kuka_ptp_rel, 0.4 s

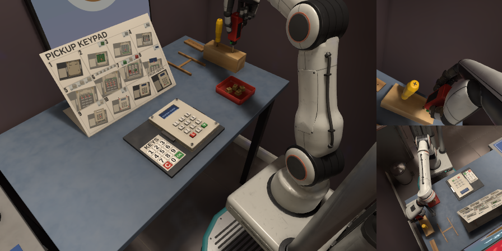R joints 14 19 73 -62 91 49, 647 -263 1051, 0 0 -100, 11 -99 0, 36, tips 21 37 176, 34 94 178, 9 94 178, -14 57 85, -30 57 77. Torso joints 380. Base. Camera -52 531 1542, 54 -43 -73, -61 -79 1

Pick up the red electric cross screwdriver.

PTP_REL {A1 0.09, A2 1.61, A3 -10.18, A4 -3.06, A5 9.23, A6 -8.99}
GRIP(21.0)
SET_ring({ring_x -0.8, ring_y 0.6, ring_z -2.7})
SET_little({little_x -0.4, little_y 1.0, little_z -3.0})
